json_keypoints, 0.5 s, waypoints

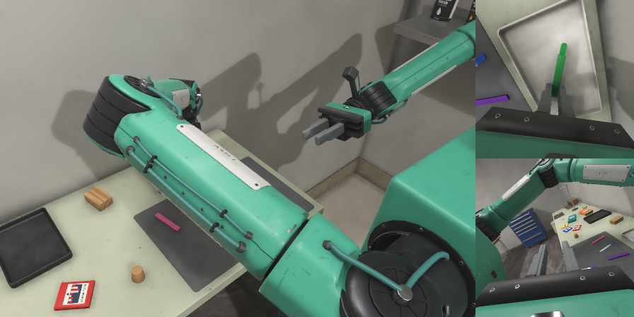R 403 -21 236, -2 100 -9, 96 0 -27, 27. L 705 123 26, -1 -1 -100, 90 -43 -1, 12. Camera 16 495 684, 60 -48 -64, -60 -80 5
{"right": {"points": [405.7, -140.7, 246.8, 380.4, -21.1, 242.7, 425.7, -21.2, 230.1]}, "left": {"points": [706.3, 124.3, 145.9, 719.5, 116.5, 25.8, 690.7, 130.3, 26.0]}}

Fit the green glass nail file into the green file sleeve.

{"right": {"points": [405.7, -140.7, 247.0, 380.4, -21.2, 242.8, 425.7, -21.2, 230.2]}, "left": {"points": [705.7, 124.2, 133.5, 713.6, 119.0, 13.5, 695.6, 127.6, 13.6]}}
